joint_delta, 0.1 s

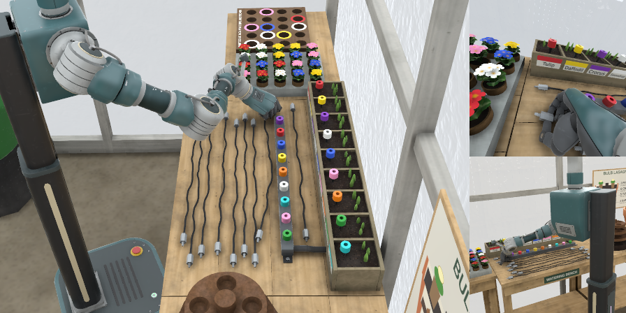R joints 52 10 -80 67 11 -70 123, 649 33 -2, 27 28 -92, 71 -71 -1, 1, tips 18 35 105, 19 58 105, 6 43 71, -10 40 63, -21 39 56. Torso joints 762. Base. Camera -40 -1353 1192, 28 69 -67, 92 -40 -3

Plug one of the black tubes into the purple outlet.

R508521511547509470490499t501506498i501494499m500500498r500500498l501501498 B500500500
